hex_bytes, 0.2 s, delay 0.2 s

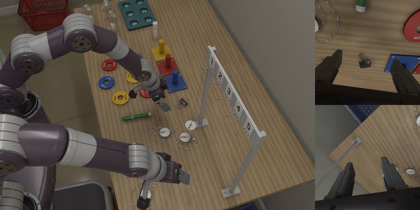R 30 817 301, 45 88 14, -88 41 24, 52. L -1 1004 713, 35 93 11, -19 -5 98, 94. Camera 1875, -2 83 56, 100 3 0

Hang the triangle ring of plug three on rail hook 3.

7FF80080080080080071D8FE68580E7F5988424000
